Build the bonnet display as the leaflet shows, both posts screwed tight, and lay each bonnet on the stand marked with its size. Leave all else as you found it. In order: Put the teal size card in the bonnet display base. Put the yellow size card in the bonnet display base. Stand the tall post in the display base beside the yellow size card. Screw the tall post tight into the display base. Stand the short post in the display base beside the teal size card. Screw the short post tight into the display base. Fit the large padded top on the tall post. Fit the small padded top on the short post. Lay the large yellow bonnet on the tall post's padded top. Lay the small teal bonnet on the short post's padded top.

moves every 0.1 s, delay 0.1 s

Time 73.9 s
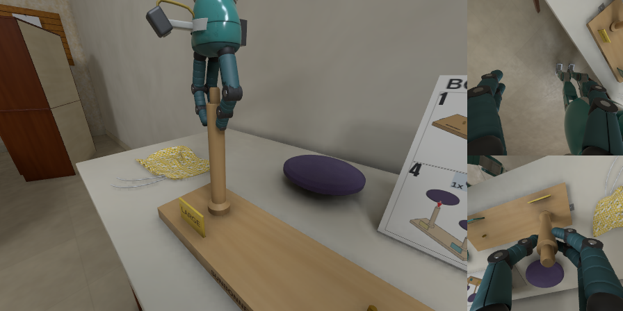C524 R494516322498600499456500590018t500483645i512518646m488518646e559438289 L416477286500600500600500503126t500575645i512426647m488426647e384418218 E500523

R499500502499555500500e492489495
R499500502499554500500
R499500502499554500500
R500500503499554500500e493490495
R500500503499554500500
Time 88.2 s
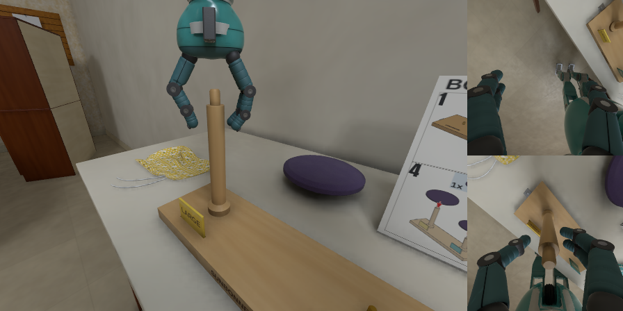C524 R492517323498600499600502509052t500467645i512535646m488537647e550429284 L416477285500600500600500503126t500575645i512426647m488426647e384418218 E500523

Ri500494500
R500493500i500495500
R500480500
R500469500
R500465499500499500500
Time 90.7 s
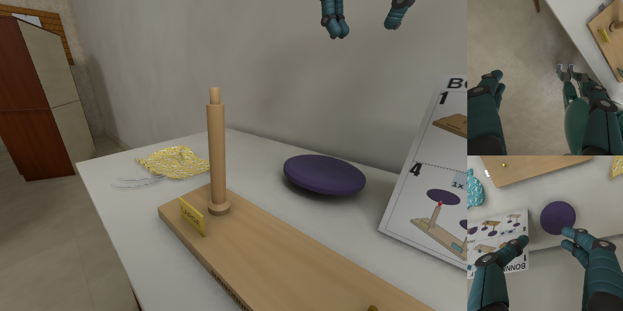C524 R549483330511599508437500578052t500465645i512534646m488534647e596424273 L416477286500600500600500503126t500575645i512426647m488426647e384418218 E500523

R534501504502467499500
R536502504502467499500e527507482
R536502503502467499500
R535502503502467499500
R535503504502467499500
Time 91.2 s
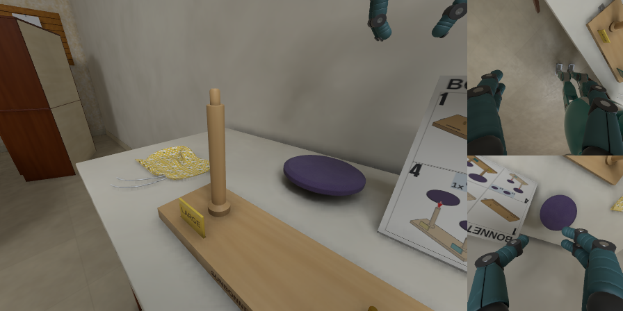C524 R568484332505598517404500527052t500465645i512534646m488534647e612429264 L416477286500600500600500503126t500575645i512426647m488426647e384418218 E500523

R536502504503467500500
R536502503503468500500
R535502503502468500500
R534503504502467500500e511507491
R534503504502467500500e508506492
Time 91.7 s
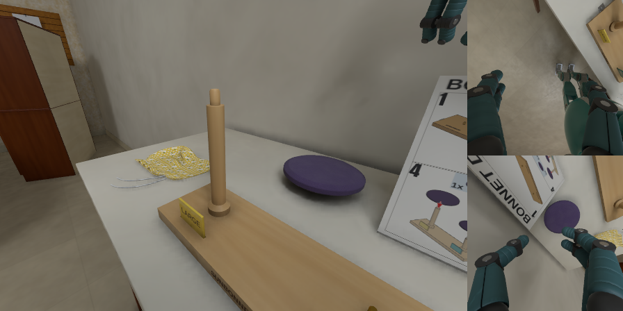C524 R587486335493598520406500467052t500465645i512534646m488534647e623436256 L416477286500600500600500503126t500575645i512426647m488426647e384418218 E500523

R530502503502472501500
R523501502501478501500
R513500502501486500500
R504501501
hold
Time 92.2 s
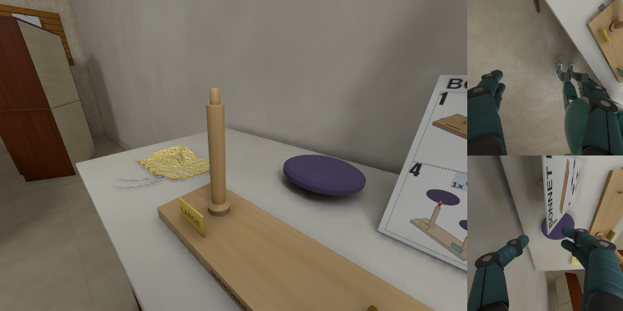C524 R600487337483597517430500429052t500465645i512534646m488534647e626439254 L416477285500600500600500503126t500575645i512426647m488426647e384418218 E500523

R500500500
hold
B500500497
B498501487
B496502472
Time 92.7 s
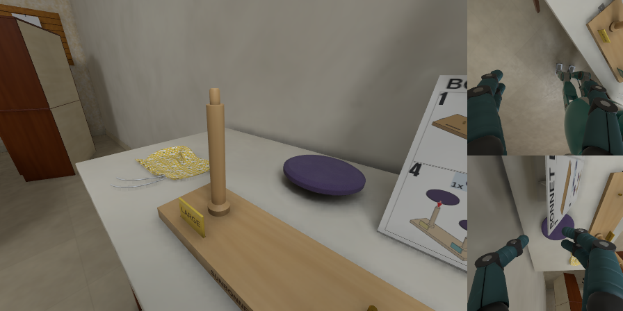C524 R600487337483597517430500428052t500465645i512534646m488534647e626439254 L416477286500600500600500503126t500575645i512426647m488426647e384418218 E500523

B495503457
B494504446
R500500500500499500500 B493505437
B492505431
B492505428
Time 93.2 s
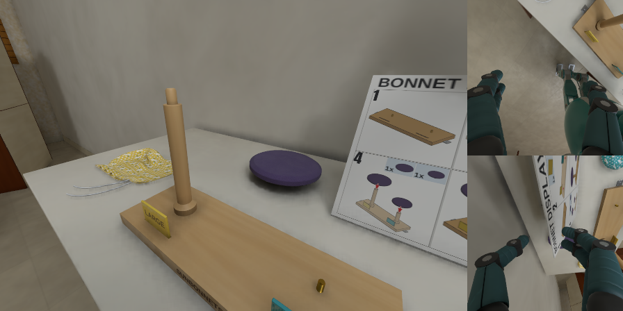C524 R600487337483597517431500428052t500465645i512534646m488534647e626439254 L416477286500600500600500503126t500575645i512426647m488426647e384418218 E500523

B491505429
B492505432
B493505438
B494504448
B495503461
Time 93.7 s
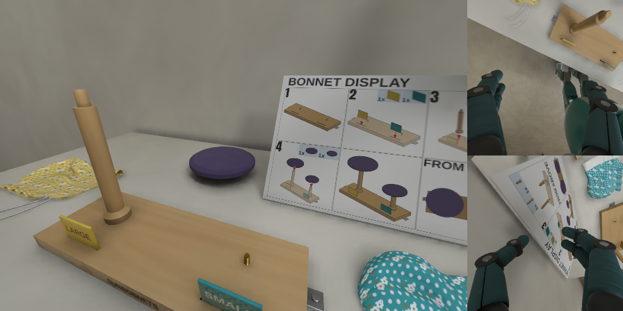C524 R600487337483597517431500428052t500465645i512534646m488534647e626439254 L416477285500600500600500503126t500575645i512426647m488426647e384418218 E500523

B497502475
B499501489
hold
hold
hold
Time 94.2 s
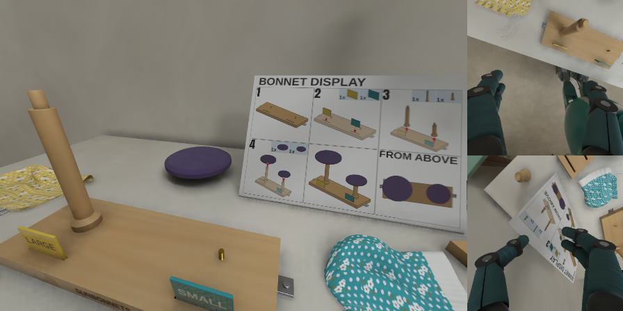C524 R600487337483597517431500428052t500465645i512534646m488534647e626439254 L416477286500600500600500503126t500575645i512426647m488426647e384418218 E500523

hold
R510502500
R521506501
R530515502
R534524503
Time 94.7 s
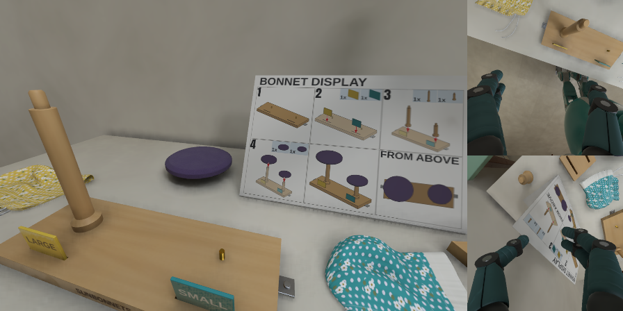C524 R605488337483597516431500428052t500465645i512534646m488534647e626440254 L416477286500600500600500503126t500575645i512426647m488426647e384418218 E500523

R533532503
R529537502
R524540501
R520542501e502511502
R514543501500501500500
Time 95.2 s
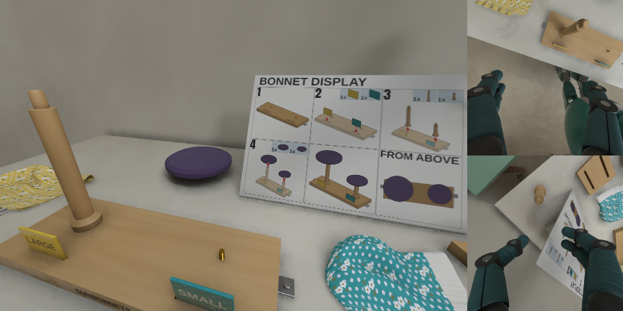C524 R621505338483597516431500428052t500465645i512534646m488534647e629447254 L416477286500600500600500503126t500575645i512426647m488426647e384418218 E500523

R510542501
R506535501
R503523501
R501511500
R500504500
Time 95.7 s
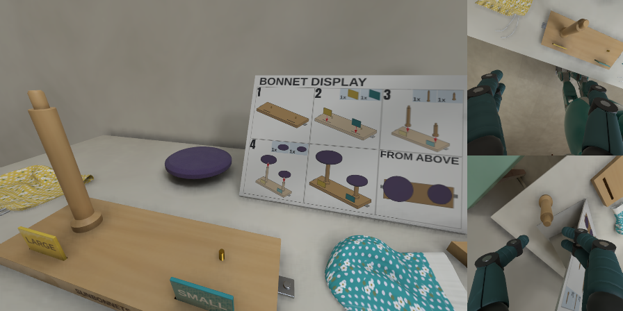C524 R626525339483597516431499428052t500465645i512534646m488534647e629454256 L416477286500600500600500503126t500575645i512426647m488426647e384418218 E500523

hold
hold
R500509497
R501519495
R502525496
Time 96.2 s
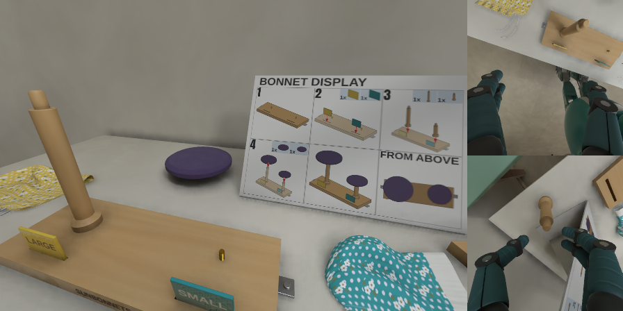C524 R626529338483597516431500428052t500465645i512534646m488534647e629455256 L416477286500600500600500503126t500575645i512426647m488426647e384418218 E500523

R501526498
R500525499
R500521500e498506504
R500518500e498504504
R500514501
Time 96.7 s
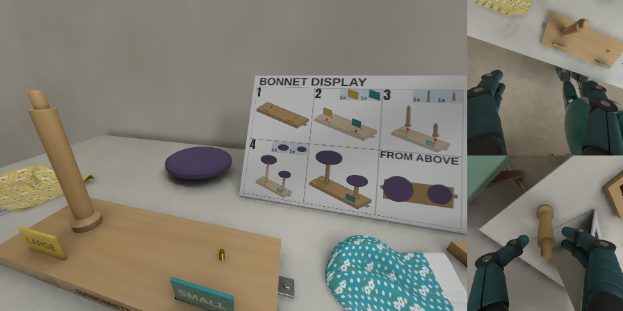C524 R626542337483597516431499428052t500465645i512534646m488534647e629460257 L416477285500600500600500503126t500575645i512426647m488426647e384418218 E500523

R500508500
hold
hold
hold
R500501500t500504500i500496500m500496500
Rt500505500i500495500m500495500
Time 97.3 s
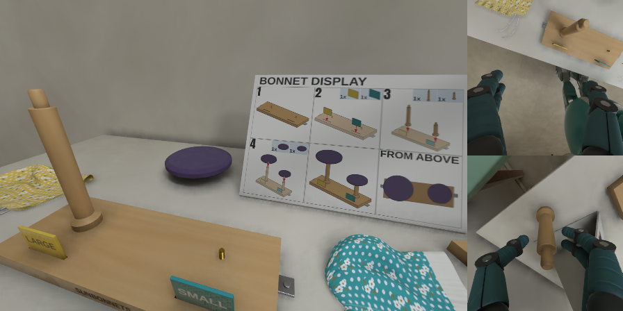C524 R626544337483597516431500428052t500465645i512534646m488534647e629461258 L416477286500600500600500503126t500575645i512426647m488426647e384418218 E500523

Rt500505500i500495500m500495500
Rt500505500i500495500m500495500
Rt500505500i500495500m500494500
Rt500505500i500495500m500494500
Rt500505500i500495500m500494500
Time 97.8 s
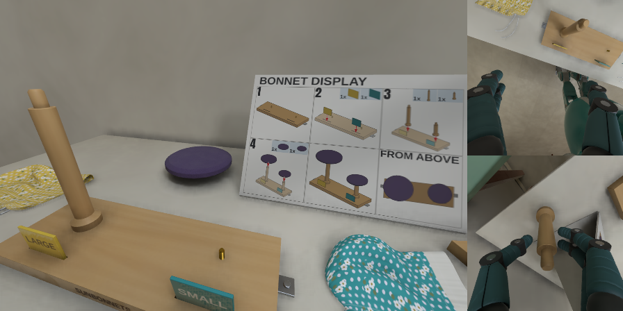C524 R626544337483597516431500428038t500472645i512527646m488527647e629461258 L416477286500600500600500503126t500575645i512426647m488426647e384418218 E500523

Rt500505500i500495500m500494500
Rt500505500i500495500m500494500
Rt500505500i500495500m500494500
Rt500505500i500495500m500494500
Rt500500499i500495500m500499500
